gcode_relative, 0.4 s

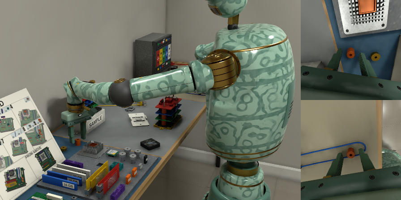R 340 -576 30, 1 1 -100, -100 1 -1, 41. L 625 232 31, 1 0 -100, 38 93 1, 43. Base. Camera -159 1404 698, 35 -87 -34, -93 -38 1

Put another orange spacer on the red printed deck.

T1 G91 G1 X0.5 Y-0.2 Z-6.3 A-0.5 B-0.1 C-0.1 S41.2
T2 G91 G1 X0.5 Y0.1 Z-7.0
